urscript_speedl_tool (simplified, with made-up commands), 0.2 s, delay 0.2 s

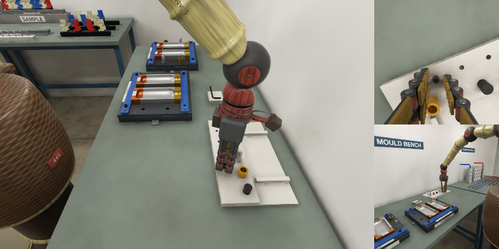R 103 435 335, -1 100 0, 31 0 95, 24. Camera 481, 0 67 74, 100 1 0

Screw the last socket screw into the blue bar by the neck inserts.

speedl(in_tool([0.000, 0.000, 0.000, 0.00, 0.00, 0.00]), a=5)
rq_move(254)
